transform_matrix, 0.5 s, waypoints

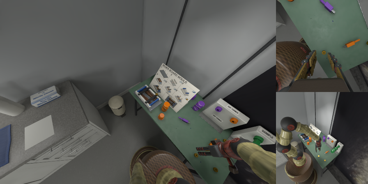R 330 -74 153, 0 2 -100, 79 -62 -1, 44. Base. Camera 25 238 878, 41 37 -83, 67 -74 0
matrix: 0.618 0.786 -0.004 0.330 0.786 -0.618 0.018 -0.074 0.011 -0.014 -1.000 0.153; gripper: 0.044
base: 0.000 0.000 0.000

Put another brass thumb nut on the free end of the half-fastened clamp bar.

matrix: 0.554 0.832 -0.008 0.319 0.832 -0.554 0.005 -0.106 0.000 -0.010 -1.000 0.086
